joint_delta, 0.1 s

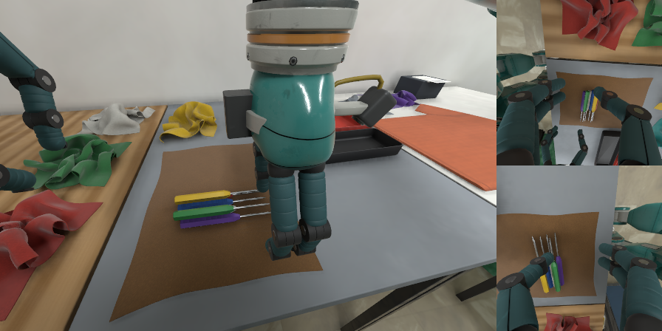R joints 70 42 -65 125 -106 97 95, 313 -74 82, -1 0 -100, -100 2 1, 67, tips 0 -48 146, 12 37 147, -12 37 147. L joints 97 62 -81 126 -84 80 83, 349 136 167, -1 0 -100, 100 0 -1, 42, tips 0 30 145, 12 -28 146, -12 -28 146. Torso joints 481. Base. Head -12 38. Camera 193 -18 248, 77 -17 -61, -21 -98 0

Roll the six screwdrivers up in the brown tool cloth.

R497500497501496498500486t500509500i500495500m500495500 L493483494505483493522501t500500500i500500500m500500500 B500500500
